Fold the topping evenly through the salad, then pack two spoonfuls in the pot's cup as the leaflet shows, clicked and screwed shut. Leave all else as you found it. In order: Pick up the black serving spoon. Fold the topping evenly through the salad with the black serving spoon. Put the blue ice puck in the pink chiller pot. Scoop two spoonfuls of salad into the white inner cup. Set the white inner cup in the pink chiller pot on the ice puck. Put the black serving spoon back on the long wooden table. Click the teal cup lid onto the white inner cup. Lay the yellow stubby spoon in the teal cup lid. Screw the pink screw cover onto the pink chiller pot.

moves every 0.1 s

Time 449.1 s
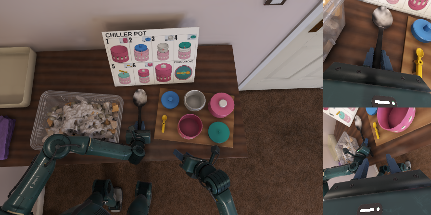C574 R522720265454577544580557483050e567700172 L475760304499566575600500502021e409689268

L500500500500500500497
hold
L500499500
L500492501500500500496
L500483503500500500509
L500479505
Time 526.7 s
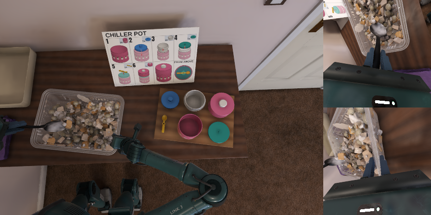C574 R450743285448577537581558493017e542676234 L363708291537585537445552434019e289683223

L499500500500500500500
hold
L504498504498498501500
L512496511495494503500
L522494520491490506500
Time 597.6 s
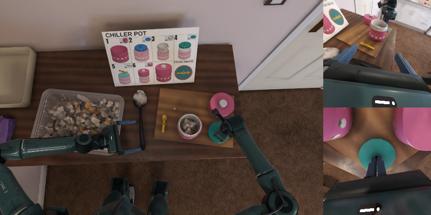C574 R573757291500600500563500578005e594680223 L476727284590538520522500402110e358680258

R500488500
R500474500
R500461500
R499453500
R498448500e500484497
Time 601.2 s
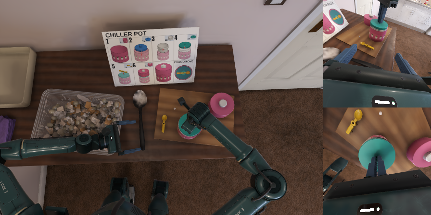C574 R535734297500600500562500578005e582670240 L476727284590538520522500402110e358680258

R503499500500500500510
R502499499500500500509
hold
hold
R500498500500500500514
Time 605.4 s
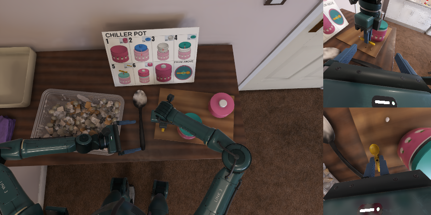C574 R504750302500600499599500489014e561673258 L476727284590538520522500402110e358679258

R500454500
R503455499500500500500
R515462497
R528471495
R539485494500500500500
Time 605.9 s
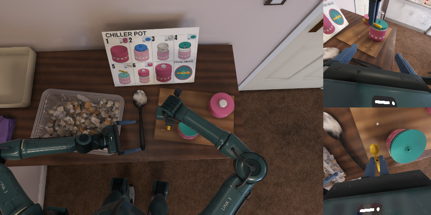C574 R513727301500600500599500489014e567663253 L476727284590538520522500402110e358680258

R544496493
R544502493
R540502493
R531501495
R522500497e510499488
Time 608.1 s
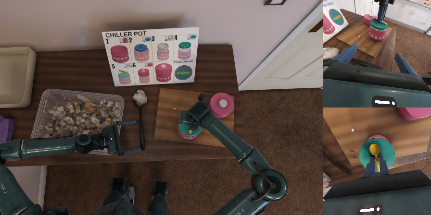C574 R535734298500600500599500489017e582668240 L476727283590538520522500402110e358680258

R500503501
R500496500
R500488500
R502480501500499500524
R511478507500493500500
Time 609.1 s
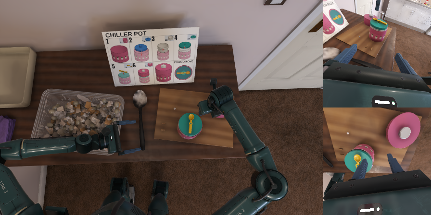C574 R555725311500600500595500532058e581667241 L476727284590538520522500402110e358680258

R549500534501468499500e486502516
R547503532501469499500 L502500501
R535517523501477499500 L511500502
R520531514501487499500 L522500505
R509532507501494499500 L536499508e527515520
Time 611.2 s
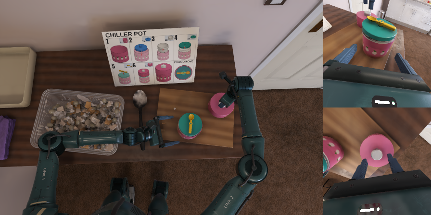C574 R576738325500600500569500572058e573676250 L518743293590538520522500402110e396706271

R499519499 L517515505
R500522499 L521516505
R501518500 L521513505
R500511500 L520508505
L519504505
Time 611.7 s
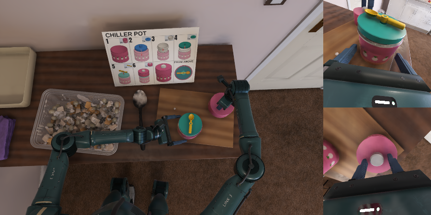C574 R576748325500600500569500572058e573680251 L528750296591538520522500402110e407710271

R500500500 L518503504
L516502503
L510501502
hold
hold
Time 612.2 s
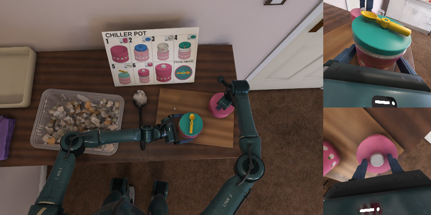C574 R576748325500600500569500572058e573680251 L535751297590538520522500402110e415709271

R500500500500500500460 L500500500500500500490
R500500500500500500460 L500500500500500500490
R500500500500500500460 L500500500500500500490
R500500500500500500460
R500500500500500500462
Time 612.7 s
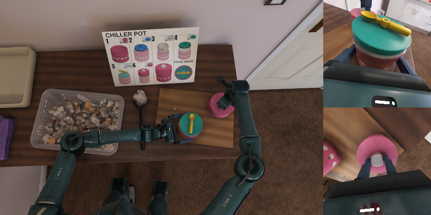C574 R576748325500600500569500572037e573680251 L535751297590538520522500402109e415709271

hold
hold
hold
R500489500
R500475500
R500462500
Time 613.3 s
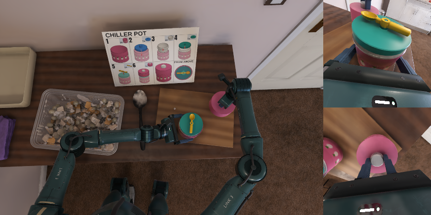C574 R576740325500600500569500572036e573677250 L535751297591538520522500402109e415709271

R500454499
R500449499
R499449499500498500500
R494456498500491500500
R488466496500482500500
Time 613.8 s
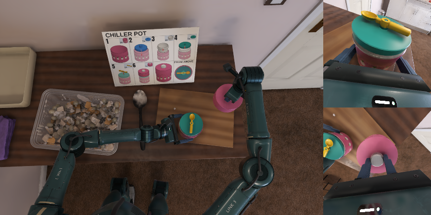C574 R575715324500600500562500578036e573667249 L535751297591538520522500402109e415709271

R480482493500470499500
R474495491500459499500
R473500490499454500500e505497494
R475501491499453500500e503497496
R476501491500452500500
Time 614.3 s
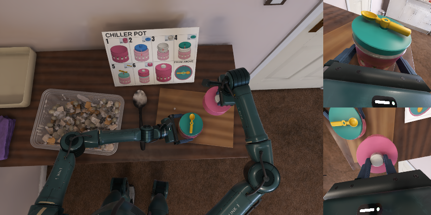C574 R561712320501600500487500599036e575664246 L535751297591538520522500402109e415709271

R477500492500452500500
R477500492499452500500
R477501492499452500500
R477501492500453500500
R476501491500453500500
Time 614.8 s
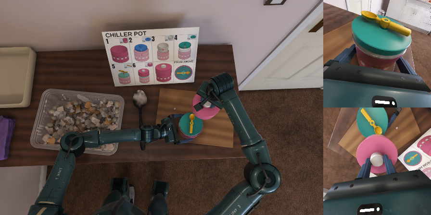C574 R548712315500600500414500550036e576665246 L535751297591538520522500402109e415709271

R475501491500453500500e498499502
R475501492500455500500e497497502
R477500492500461500500
R480500493499469500500
R486500495499479500500
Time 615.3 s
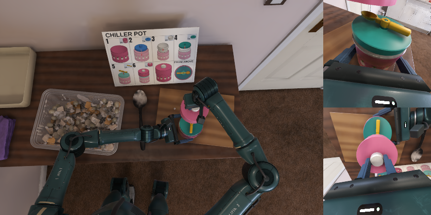C574 R536713311500600500402500481036e575664247 L535751297591538520522500402109e415709271

R491500497500487500500
R495500498500493501500
hold
hold
R502503489
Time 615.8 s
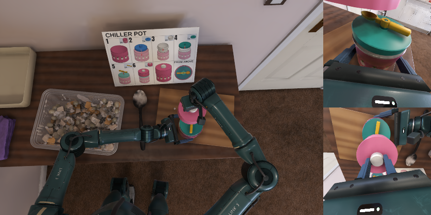C574 R534713310499600500404499472036e574665247 L535751297591537520522500402109e415709271

R503506477
R504508472
R503510474
R502514484
R501518493
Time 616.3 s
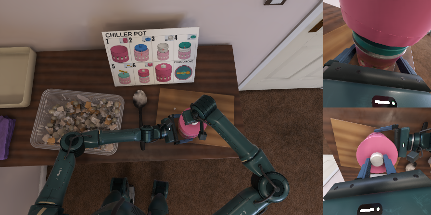C574 R536719298499600500404499472036e582668240 L535751297591538520522500402109e415709271

R500520498
R500518500
R501514499
R501509499e501501499
R501506499e500497499
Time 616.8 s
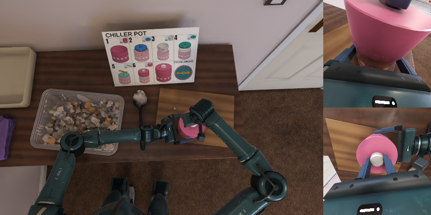C574 R536727298499600500404499472036e583671239 L535751297590538520522500402109e415709271

R501507500e501501499
R501506500
R501506500
R501507500
hold
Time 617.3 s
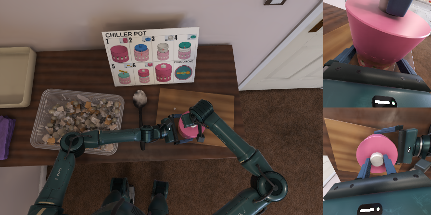C574 R536728297500600500404500472036e583671239 L535751297591537520522500402109e415709271

hold
R502507500500522500500
R502507500500545500500
R502507500500553500500
R501507500500553500500e500497499
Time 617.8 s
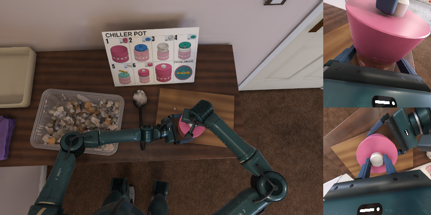C574 R536728297500600500405500532036e583671239 L535751297591537520522500402109e415709271

R501507500500553500500
R501507500500554500500
R501507500500554501500
R501507500500553501500
R501507501500553500500
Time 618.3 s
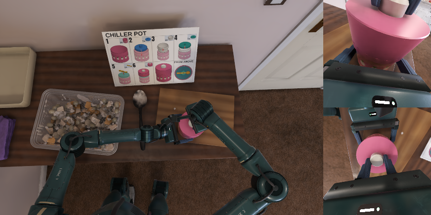C574 R536728297500600500475500597036e583670239 L535751297591537520522500402109e415709272

R501507501500554500500e500498500
R501507501500554501500e501496498
R501507501500554500500
R501507501500554500500 L500500500
R501507501500553500500
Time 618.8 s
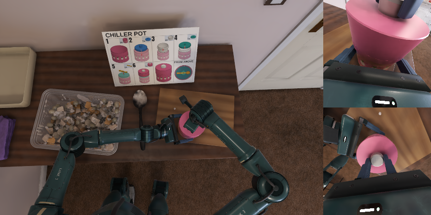C574 R536728297500600500568500573036e583668239 L535751297590538520522500402109e415709272

R501507501500553500500
R501507501500554500500
R501507501500554500500e500499500
R502507501500554500500e500496499
R502507501500554500500
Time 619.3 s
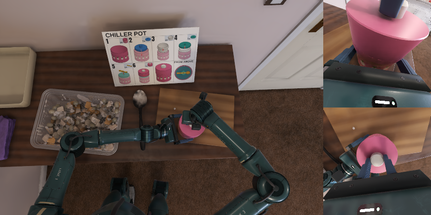C574 R536728297500600500599500483036e583667239 L535751297590538520522500402109e415709272

R502507501500553500500
R502507501500553500500
R502507501500554500500
R502508501500554500500
R502508501500554500500e500497499
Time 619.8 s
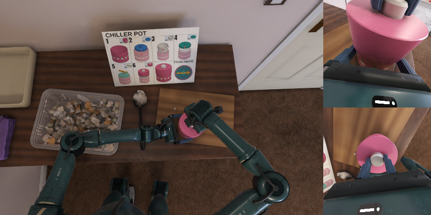C574 R536729297500600500549500413036e582666239 L535751297590538520522500402109e415709272

R502508501500554500500
R502508501500554500500
R502508501500554500500
R502507501500550500514
R502505500500531500500
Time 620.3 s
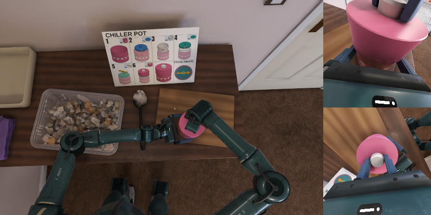C574 R536730297500600499450500413043e582665239 L535751297591537520522500402109e415709272

R502500500500512500500
hold
R500499501501497500500
R499499500501479500500
R500499500500461500500e500499500
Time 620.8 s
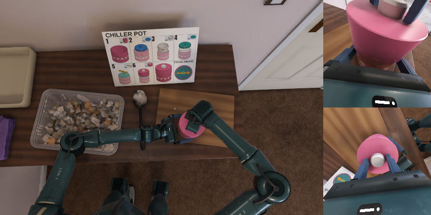C574 R536729297500600500458500409050e582665239 L535751297591537520522500402109e415709271

R500500500500453500500
R500500500500452500500
R500501500500451500500
R500500500500454500500
R500500500500472500500
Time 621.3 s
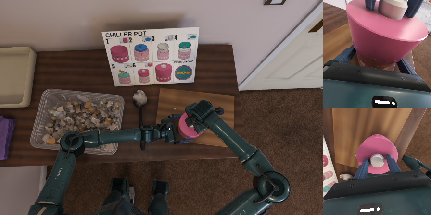C574 R536729297500600500549500413050e583666239 L535751297591537520522500402109e415709271

hold
R500500500500499500500
R500500500500500500460
R500500500500500500460
R500500500500500500460
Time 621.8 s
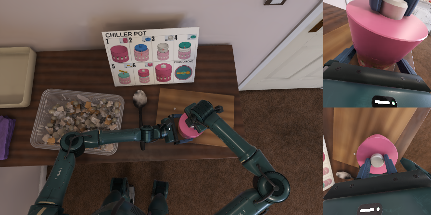C574 R536729298500600500551500414037e583667239 L535751297591537520522500402109e415709271

R500500500500500500461
hold
hold
R500501500500501500500
R500502500500508500500
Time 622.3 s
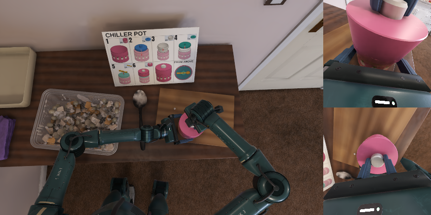C574 R536729298500600500551500414037e583667239 L535751297591537520522500402109e415709271

R500504500500515500500e499497500
R500504500500518500500
R500504500500519500500
R500504500500519500500
R500504500500519500500
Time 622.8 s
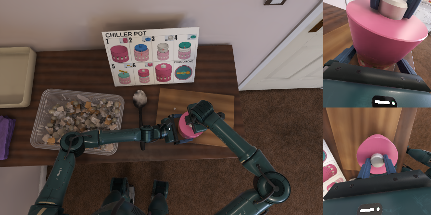C574 R536729297500600500519500402037e583665239 L535751297591537520522500402109e415709272

R500504500500519500500
R500504500500519500500
R500504500500520500500
R500504501500520500500
R500504501500521500500
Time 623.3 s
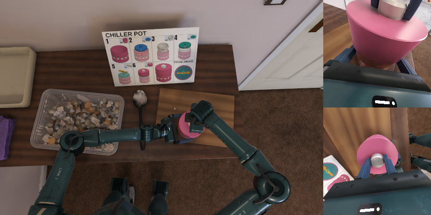C574 R536729297500600500487500401037e583665239 L535751297591537519520500402109e415707272

R500504501500521500500
R500504501500521500500
R500504501500522501500
R500504502500522501500
R500504502500521500500e499496500
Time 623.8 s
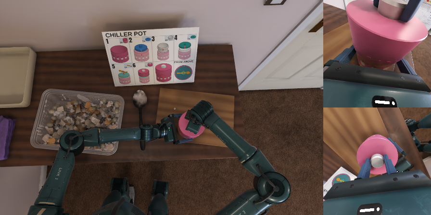C574 R536729297500600499455499410037e583665239 L535751297591538518519500402109e415706273

R500504502501515500500
R501504502501508500500
hold
R501503502500504500500
hold
R500500500500500500500 L500500500500500500500
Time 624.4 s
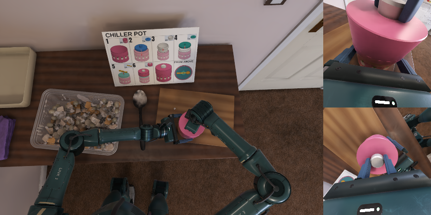C574 R536729297500600500449500414037e582664239 L535751297591538518519500402109e415706272

hold
hold
hold
R500500500500500500519 L500500500500500500510
hold
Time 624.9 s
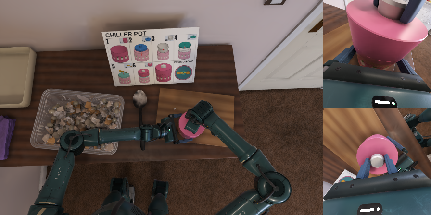C574 R536729297500600500449500414041e582664239 L535751297591538518520500402110e415706272

hold
hold
hold
R500493501500502500500 L492498498500498500500
R501484501500503500500 L482495496
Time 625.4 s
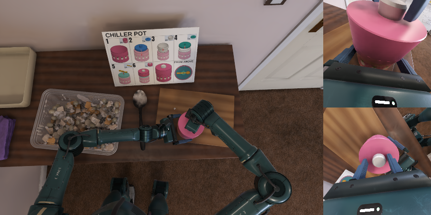C574 R536727297500600500447500415056e582664239 L533750296591538520521500402110e413708272

R500471498 L471488495
R500461495 L465481493
R501459489 L469471493
R501461484 L478460495e474475505
R501469485 L485456496500500500500e481469506
